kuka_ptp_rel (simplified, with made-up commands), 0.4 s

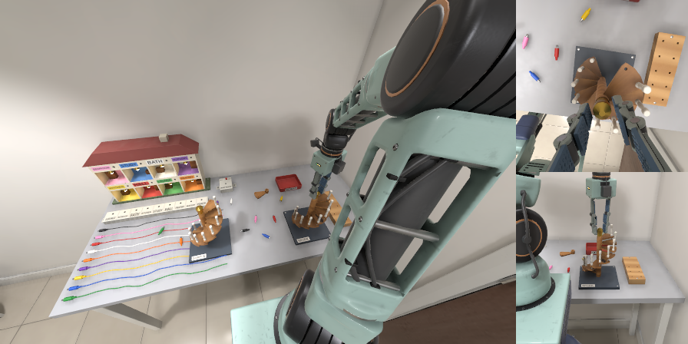R joints 45 13 18 116 -5 52 -48, 386 -195 238, 0 0 -100, 40 -92 0, 33. Torso joints 386. Base. Camera 2 118 729, 73 -15 -67, -21 -98 0

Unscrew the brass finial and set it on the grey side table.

PTP_REL {A1 -6.33, A2 -0.16, A3 -7.16, A4 -0.20, A5 1.94, A6 0.06, A7 45.47}
